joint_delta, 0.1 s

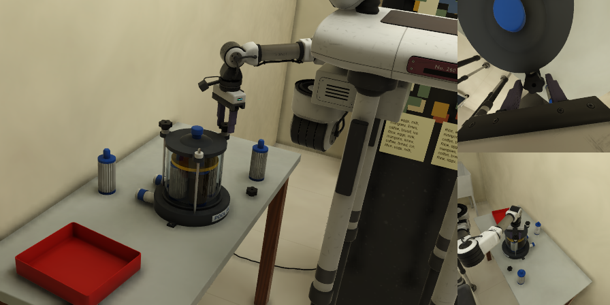R joints 97 108 -80 133 -71 85 -20, 543 -151 258, 1 -1 -100, 85 -53 1, 47. Torso joints 664. Base. Camera -6 1224 880, 32 -84 -43, -91 -40 9

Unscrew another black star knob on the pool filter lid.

R499510495498504493797500
